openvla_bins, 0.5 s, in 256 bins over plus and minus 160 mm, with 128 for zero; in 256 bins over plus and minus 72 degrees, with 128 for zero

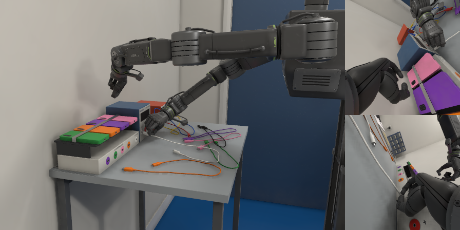R -97 85 1355, -58 81 -2, -28 -22 -93, 0, tips 15 31 90, 16 46 92, 6 37 56, -8 35 50, -18 34 45. L -216 -64 1233, -43 87 25, -8 24 -97, 6, tips 14 -26 90, 15 -52 91, 5 -36 62, -8 -34 56, -18 -33 50. Base. Camera 1255, 1 -97 -24

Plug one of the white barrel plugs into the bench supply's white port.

128 122 128 128 128 128 0 128 128 128 128 128 128 128 128 128 128 128 128 128 128 128 128 128 128 128 128 128 20 128 128 128 128 128 128 128 128 128 128 128 128 128 128 128 128 128 128
